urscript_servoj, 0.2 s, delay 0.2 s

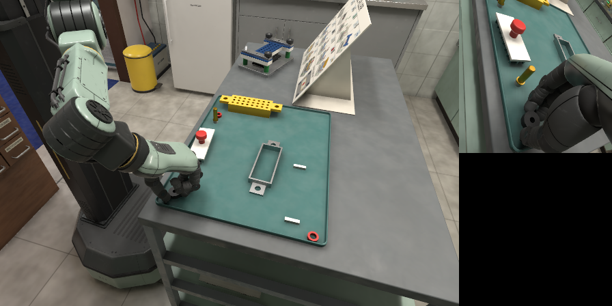R joints 49 19 73 36 -100 -101, 466 -277 903, 0 -1 -100, 57 82 -1, 20, tips 20 34 149, 31 74 150, 8 73 150, -13 48 79. Torso joints 817. Camera 704 -603 1370, -24 69 -68, 94 34 1
servoj([0.8602, 0.3333, 1.2697, 0.6257, -1.7454, -1.7555])
rq_move(211)
set_thumb([0.020, 0.034, 0.149])
set_index([0.031, 0.074, 0.150])
set_middle([0.008, 0.073, 0.150])
set_ring([-0.013, 0.048, 0.079])
set_torso([0.817])

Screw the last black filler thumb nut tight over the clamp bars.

servoj([0.8615, 0.3270, 1.3007, 0.6350, -1.7682, -1.7412])
rq_move(246)
set_thumb([0.021, 0.049, 0.146])
set_index([0.030, 0.070, 0.149])
set_middle([0.008, 0.068, 0.148])
set_ring([-0.013, 0.048, 0.073])
